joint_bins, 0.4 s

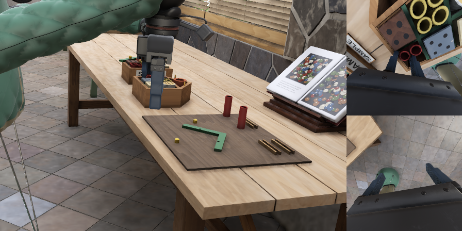R joints 102 77 -80 108 -80 110 -147, 639 -539 1076, 0 0 -100, 0 -100 0, 110. L joints 110 89 -109 123 90 -91 8, 559 538 873, 0 1 -100, -43 -90 -1, 32. Torso joints 526. Camera 662 -1408 1310, 2 95 -30, 100 1 9

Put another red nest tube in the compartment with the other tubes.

128 128 128 128 128 128 128 255 145 114 119 121 138 124 134 102 128
